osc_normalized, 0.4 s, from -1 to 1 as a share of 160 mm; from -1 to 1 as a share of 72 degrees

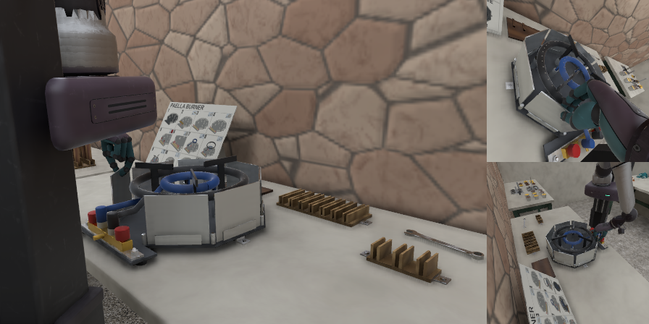R 419 138 958, -3 -7 -100, 22 -97 6, 0, tips 15 40 124, 24 54 125, 6 53 126, -10 43 56, -22 42 51. Base. Camera -470 -367 1189, 96 20 -22, 20 -98 -2

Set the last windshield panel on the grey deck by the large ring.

[0.001, 0.000, -0.015, 0.000, 0.000, 0.000, 1.00, 0.000, 0.000, 0.000, 0.000, 0.000, 0.000, 0.000, 0.000, 0.000, 0.000, 0.000, 0.000, 0.000, 0.000, 0.000, 0.000, 0.000, 0.000]
